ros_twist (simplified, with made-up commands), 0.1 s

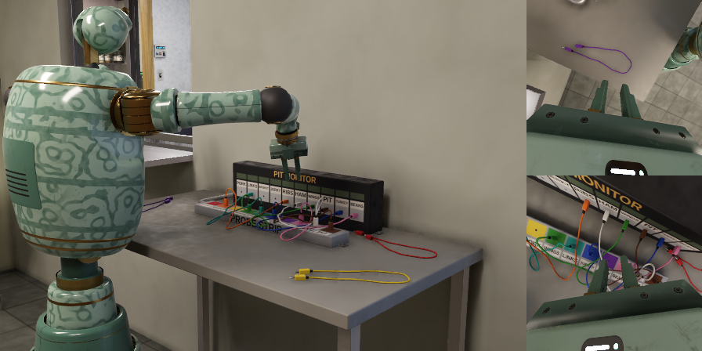R 581 -268 990, 30 8 -95, 59 -80 12, 23. L 370 368 1084, 7 -29 -96, -97 -23 0, 23. Base. Camera -766 -1448 1311, 71 69 -18, 70 -72 0

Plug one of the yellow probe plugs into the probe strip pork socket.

right_twist: {linear: {x: -0.113, y: -0.124, z: -0.020}, angular: {x: -0.10, y: 0.22, z: 0.67}}
right_gripper: {position: 0.023}
left_twist: {linear: {x: 0.000, y: 0.000, z: 0.000}, angular: {x: 0.00, y: 0.00, z: 0.00}}
left_gripper: {position: 0.023}
cmd_vel: {linear: {x: 0.000, y: 0.000}, angular: {z: 0.00}}
